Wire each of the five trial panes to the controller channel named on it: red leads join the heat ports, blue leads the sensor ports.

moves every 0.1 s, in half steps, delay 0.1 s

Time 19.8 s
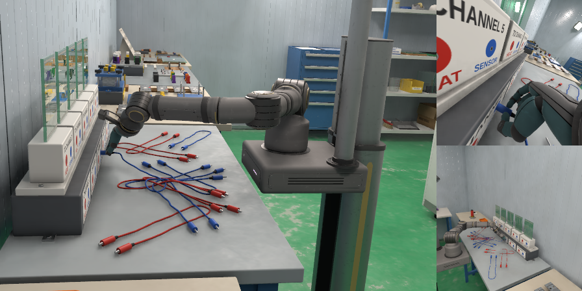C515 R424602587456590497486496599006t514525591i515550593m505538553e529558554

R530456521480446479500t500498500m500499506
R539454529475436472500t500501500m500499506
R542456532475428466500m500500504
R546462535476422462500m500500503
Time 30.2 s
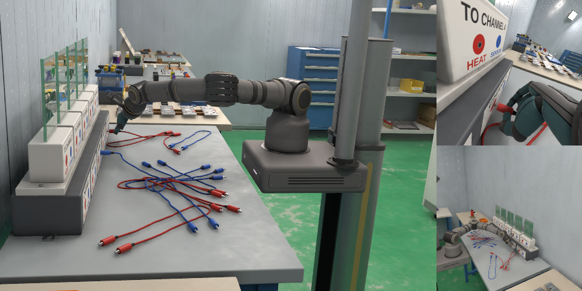C515 R417603651453588499498499600002t513528590i516547592m505538553e502551576

R494502499488500497500t504519489i504482487
R486502497468502495500t504520489
R480502498449502491500
R480500498439500491500e465448585
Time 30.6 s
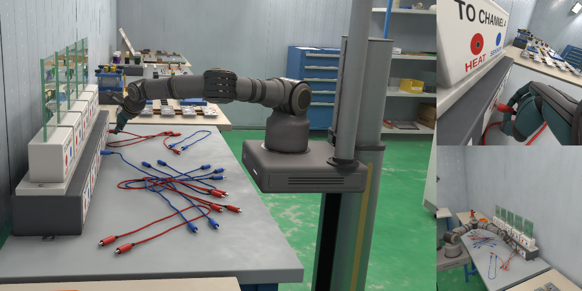C515 R416604651454588492499508600001t512529590i516547592m505538553e501549578

R482498496
R485496495498498502500
R486498491538498506500
R484498490561498509500
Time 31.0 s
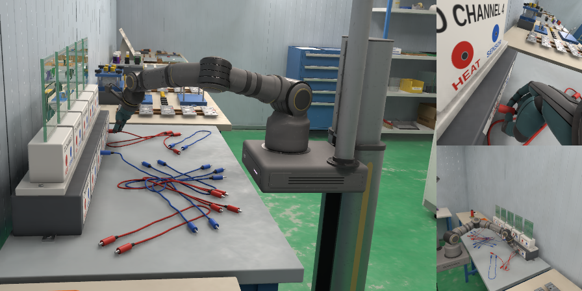C515 R415604651456587480500522597001t509529590i516547591m505538553e498545585

R484498490559498509500
R484498490540498507500
R488500491
R493500494
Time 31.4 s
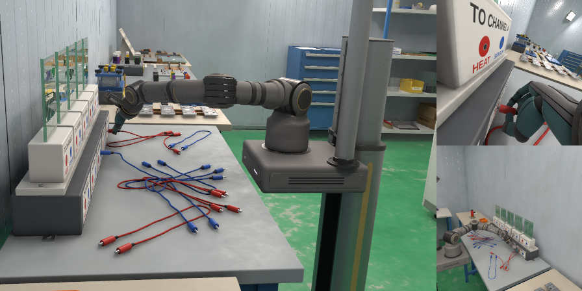C515 R415603651453588502499498600000t508530589i516547591m505538553e500553578

R495502495
Rt509518490
R495502495
hold
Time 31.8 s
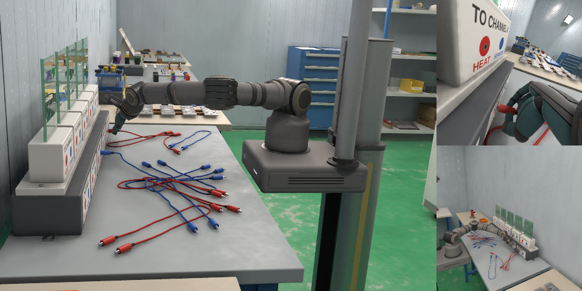C515 R415603651452588503499496600000t509529589i516547591m505538553e501553577

hold
hold
R489502494478504499500e487482522
R487502493453510498500e475458548
